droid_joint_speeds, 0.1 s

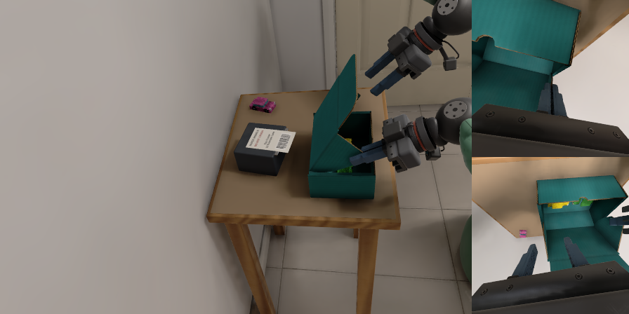R joints 127 40 -116 140 64 -85 109, 616 -133 192, 69 -18 -70, 18 98 -7, 54. L joints 83 43 -87 132 24 -74 79, 717 26 127, 84 -28 -46, 31 95 -1, 2. Torso joints 458. Camera 933 581 755, 4 -72 -69, -97 14 -20

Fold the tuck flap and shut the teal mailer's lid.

[0.24, 0.07, 0.21, -0.20, 0.70, 0.31, -1.02, 0.51, 0.02, 0.01, 0.01, 0.00, 0.03, 0.00, -0.01, 1.00, -0.010]
